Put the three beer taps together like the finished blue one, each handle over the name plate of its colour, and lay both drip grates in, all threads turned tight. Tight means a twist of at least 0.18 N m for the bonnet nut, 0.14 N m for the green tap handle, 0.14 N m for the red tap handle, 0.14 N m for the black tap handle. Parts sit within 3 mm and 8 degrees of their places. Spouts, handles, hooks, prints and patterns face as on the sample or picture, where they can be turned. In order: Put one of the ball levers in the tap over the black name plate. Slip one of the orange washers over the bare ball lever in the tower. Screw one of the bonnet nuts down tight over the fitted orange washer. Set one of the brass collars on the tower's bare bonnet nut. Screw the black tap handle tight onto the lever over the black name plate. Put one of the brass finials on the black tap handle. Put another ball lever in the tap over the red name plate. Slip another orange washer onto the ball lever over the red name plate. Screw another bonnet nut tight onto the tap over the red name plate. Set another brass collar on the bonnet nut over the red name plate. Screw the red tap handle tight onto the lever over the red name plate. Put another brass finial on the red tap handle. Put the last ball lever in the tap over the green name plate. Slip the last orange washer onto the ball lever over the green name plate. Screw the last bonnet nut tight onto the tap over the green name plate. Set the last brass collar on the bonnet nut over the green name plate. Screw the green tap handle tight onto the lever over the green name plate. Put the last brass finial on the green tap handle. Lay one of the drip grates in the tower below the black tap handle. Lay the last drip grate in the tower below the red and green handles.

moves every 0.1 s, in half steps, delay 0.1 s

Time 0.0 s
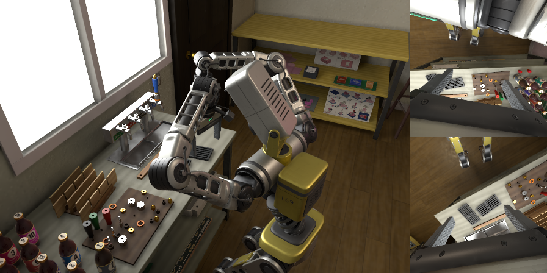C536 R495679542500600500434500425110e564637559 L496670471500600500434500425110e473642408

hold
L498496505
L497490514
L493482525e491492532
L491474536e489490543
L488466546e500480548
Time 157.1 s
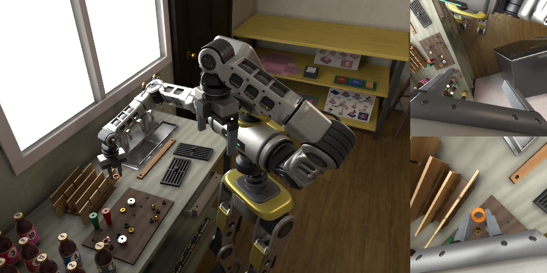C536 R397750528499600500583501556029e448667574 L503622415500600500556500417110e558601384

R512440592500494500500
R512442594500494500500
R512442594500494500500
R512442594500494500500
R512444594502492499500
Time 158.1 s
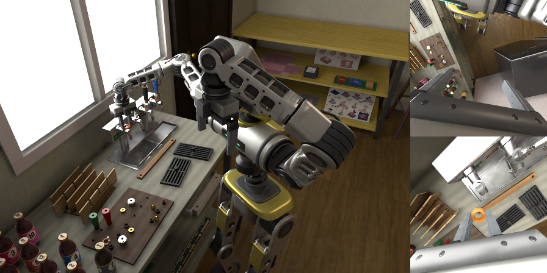C536 R403720578499600500575501566029e473649590 L503622415500600500556500417110e558601384

R513454596500494500500
R512458594500492500500
R511470584
R508484568502496499500
R505500545
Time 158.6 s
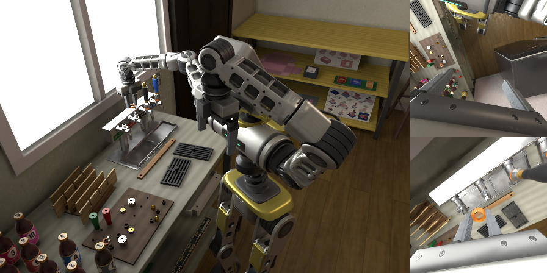C536 R407708603500600499572501570029e478647591 L503622415500600500556500417110e558601384

R502512525
R500512511
hold
hold
hold
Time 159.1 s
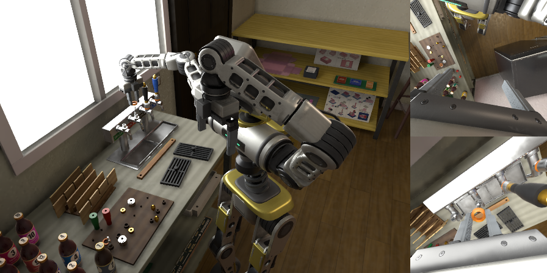C536 R407709610500600500571500571029e477648591 L503622415500600500556500417110e558601384

R500508500
R499518498
R499530498
R501540497
R500548500
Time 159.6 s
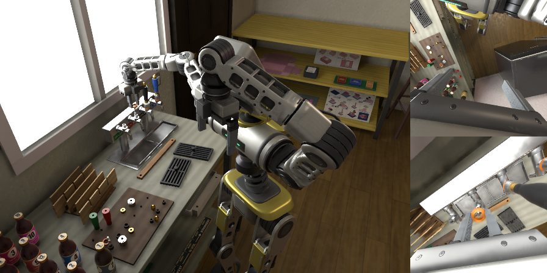C536 R407714610500600500571500571029e476648591 L503622415500600500556500417110e558601384

R500550500
R500538500
R500524500
R500516500e503512501
R500514500e503510501
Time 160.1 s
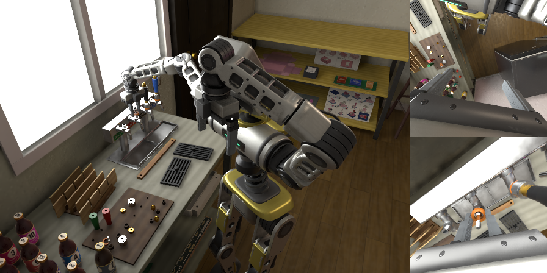C536 R407724610500600500571500571029e474650590 L503622415500600500556500417110e558601384

R500514500
R500514500
R500514500
R500512500
R500508500
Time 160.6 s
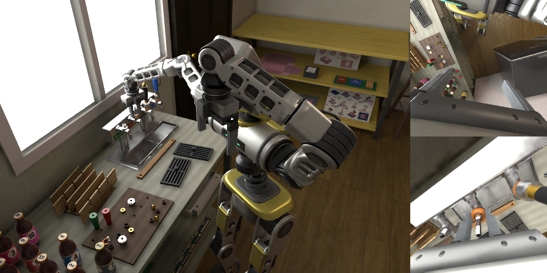C536 R407728610500600500571500571029e474652590 L503622415500600500556500417110e559601384

R500506500500498500516
hold
hold
hold
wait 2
R500482500
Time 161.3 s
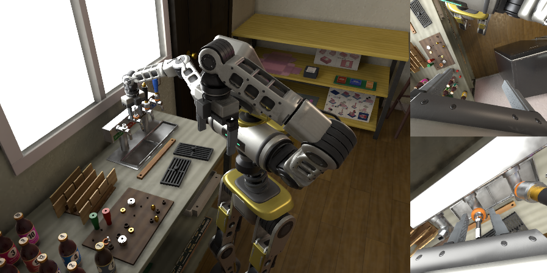C536 R407729610500600500570500571045e473652590 L503622415500600500556500417110e559601384

R500464500
R500440500
R500426500
R502424499
R501434493500498500500
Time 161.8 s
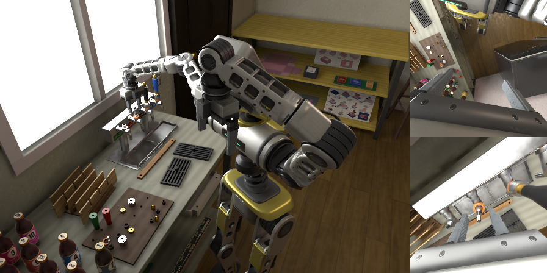C536 R407717609500600500570500571045e476649591 L503622415500600500556500417110e559601384

R502460473500488500500
R503486454500474500500
R503512432500456500500e510504504
R503534417500442500500
R504546408498436501500
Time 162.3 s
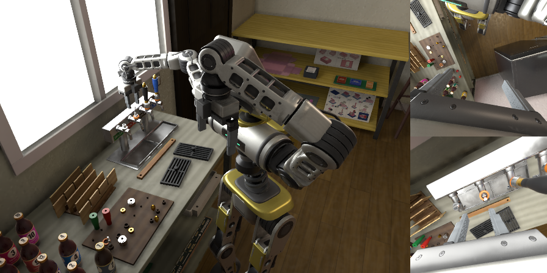C536 R408710597500600501550500587045e480647592 L503622415500600500556500417110e558601384

R506552405497434499503
R506554403499432498500
R506554403500432500500
R504554403498432501500
R505554405498432501500
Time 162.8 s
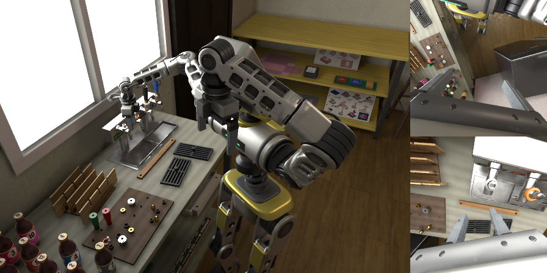C536 R409723574500600500495500600048e477648591 L503622415500600500556500417110e558601384

R505552405500432500500
R506552405500432500500
R506552403500432500500
R506554405500432500500
R504554403500432500500
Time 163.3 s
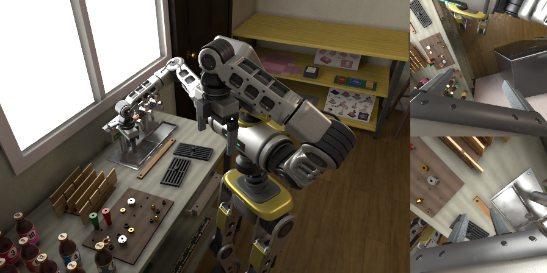C536 R411737548500600500435500576048e465654587 L503622415500600500556500417110e558601384

R505552405500432500500
R505552405498432501500
R506552405498434501500
R505554407500434500500e448546446
R504554414500436500500e449542439
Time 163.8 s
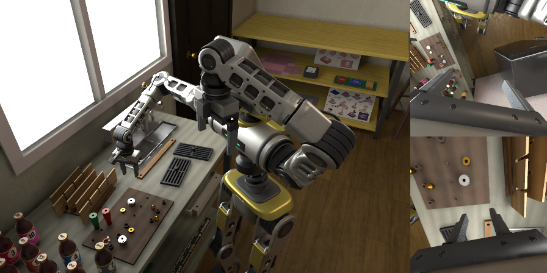C536 R412752521500600500402500521048e449667575 L503622415500600500556500417110e559601384

R502550430500446500500
R503546449500458500500
R503538471500474500500
R500528485498488501500
R500516494
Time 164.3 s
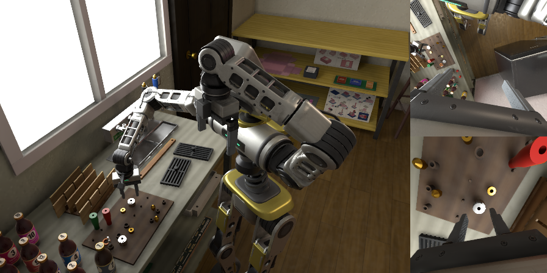C536 R413765504501600500403501476048e440676562 L503622415500600500556500417110e558601384

hold
R500500500500500500500
hold
hold
R501506502
R499512503
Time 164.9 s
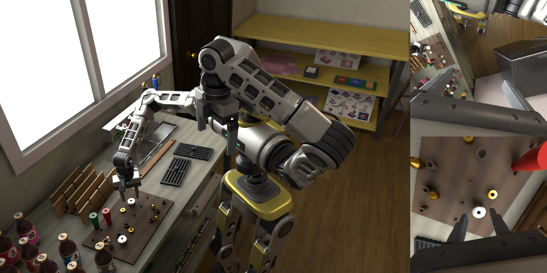C536 R413768504500600500403500474048e440677561 L503622415500600500556500417110e558601384

R498522501
R500528500
R501524502
R500516500
R500510500
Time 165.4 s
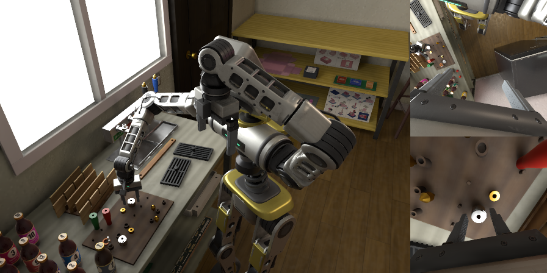C536 R413773504501600500403500474048e439680560 L503622415500600500556500417110e558601384

R500506500
hold
hold
R500500500500500500460
R500500500500500500460
R500500500500500500466
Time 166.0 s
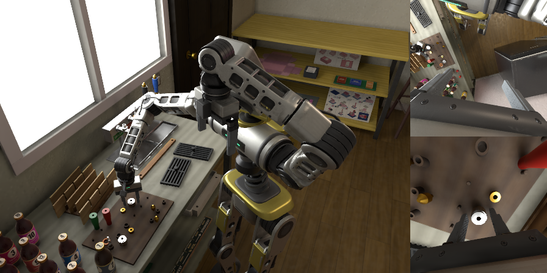C536 R413775504500600500403500474034e439681559 L503622415500600500556500417110e558601384

hold
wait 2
R500484504
R500466511
R498448527500498500500
R497436546500496500500
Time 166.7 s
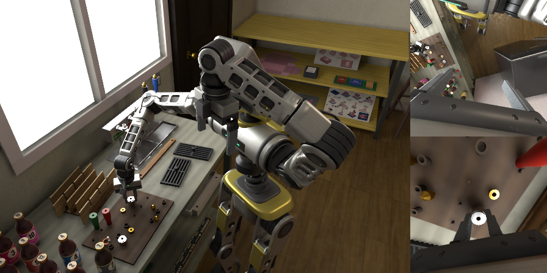C536 R413771505500600500403500474030e440679561 L503622415500600500556500417110e558601384

R497430566500496500500
R495430578500496500500
R496434586502496499500
R494436587500496500500
R495436588500494500500
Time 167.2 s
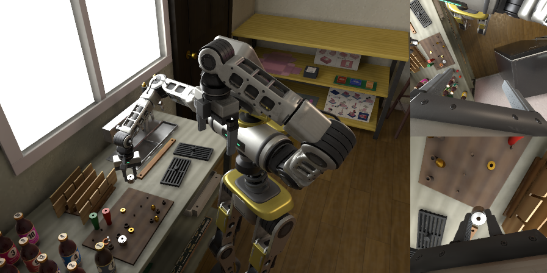C536 R412753523500600500405500470030e450666576 L503622415500600500556500417110e558601384

R495438588
R496440590502496499500
R494440591502496499500
R494440591500496500500
R495442593500496500500e552478522
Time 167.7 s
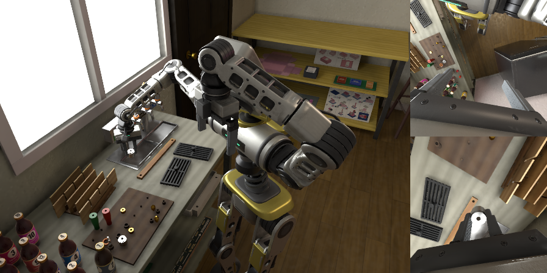C536 R411736548500600500406500466030e465654587 L503622415500600500556500417110e558601384

R495444593500494500500e546486518
R495446593e540490514
R495446595502496499500
R495448595502494499500
R495450595
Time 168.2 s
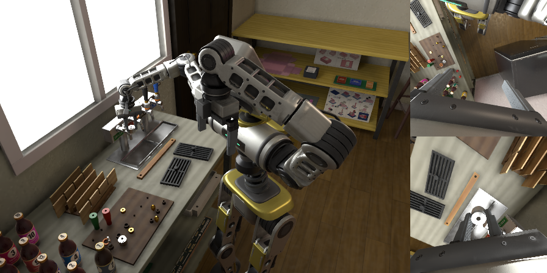C536 R409720573500600500407500462030e477650591 L503622415500600500556500417110e559601384

R494450597501496502500
R494452595501494502500
R496458590
R496472580502496499500
R497484566
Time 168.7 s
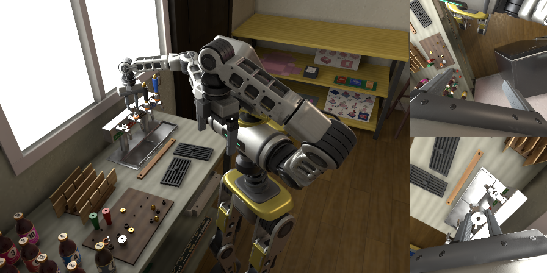C536 R408707599500600499409499458030e480648592 L503622415500600500556500417110e559601384

R496500543
R498512522
R499510509e498510501
hold
R500500500
